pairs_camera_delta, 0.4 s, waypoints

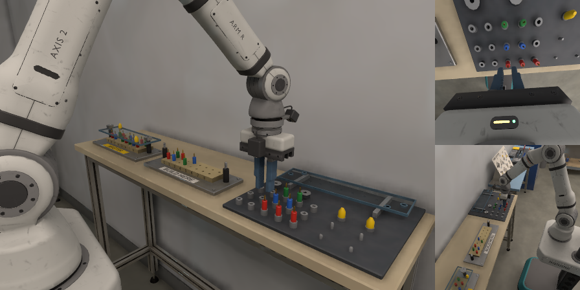R 106 88 689, 2 96 29, 72 19 -67, 18. Base. Camera 373, -1 -96 -29

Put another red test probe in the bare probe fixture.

position x=+1 y=+42 z=+11 rotation rx=-0.2 ry=+0.0 rz=-0.2 | base forward=+0 left=+0 turn_left=+0.0
